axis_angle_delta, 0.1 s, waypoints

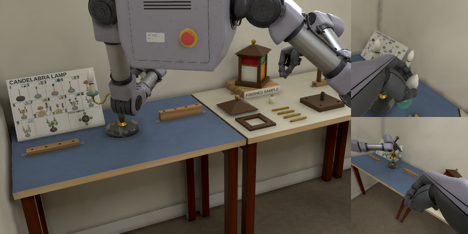R 395 -256 376, -21 25 -94, 66 75 5, 0, tips 15 41 124, 21 52 125, 5 49 125, -12 41 60, -27 39 55. L 595 395 294, 80 -2 -60, -2 -100 0, 28, tips 15 -25 124, 22 -69 125, 5 -68 125, -12 -43 55, -28 -40 51. Base. Camera -1037 -350 831, 86 31 -40, 32 -95 -5

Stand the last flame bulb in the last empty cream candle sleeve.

right position: 0.0 0.0 0.0; rotation: -0.56 -0.27 -0.78 0.5; thumb: 0.0 0.3 -0.2; index: 0.0 -0.2 -0.1; middle: 0.0 0.0 -0.1; ring: 0.0 0.0 0.0; little: 0.0 0.0 0.0
left position: 0.1 0.0 0.1; rotation: 0.04 0.91 0.40 5.1; gripper: 2.8; thumb: 0.0 -0.1 0.0; index: 0.0 0.0 0.0; middle: 0.0 0.0 0.0; ring: 0.0 0.0 0.0; little: 0.0 0.0 0.0
base: 0.0 0.0 0.0
